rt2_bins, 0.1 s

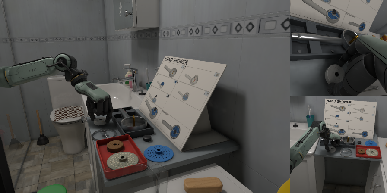R 511 56 31, 0 0 -100, 98 -18 0, 30, tips 19 22 148, 19 89 150, 8 53 78, -13 50 70. Base. Camera 826 -662 342, -16 95 -28, 99 16 -2

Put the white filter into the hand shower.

0 129 128 143 128 128 128 221 128 128 128 128 128 128 128 128 127 128 128 128 128 128 128
